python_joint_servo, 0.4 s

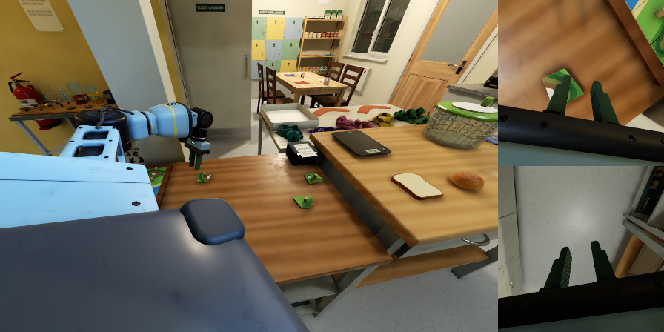R joints 126 76 -76 123 -76 107 -131, 385 -365 241, 0 0 -100, 0 100 0, 30. L joints 87 92 -73 76 94 -99 0, 293 679 69, -36 -10 -93, -28 96 1, 30. Torso joints 397. Base. Head 56 38. Camera 166 71 514, 45 65 -61, 83 -56 0
right.servo_j([2.195, 1.325, -1.327, 2.146, -1.327, 1.869, -2.279])
right.gripper.move(0.030)
left.servo_j([1.523, 1.598, -1.268, 1.318, 1.635, -1.734, -0.002])
left.gripper.move(0.030)
torso.move(0.397)
base.move(0.000, 0.000, 0.000)
head.move(0.971, 0.661)

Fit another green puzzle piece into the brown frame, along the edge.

right.servo_j([2.195, 1.326, -1.327, 2.147, -1.327, 1.869, -2.279])
left.servo_j([1.520, 1.537, -1.249, 1.293, 1.678, -1.711, 0.191])
head.move(0.969, 0.661)
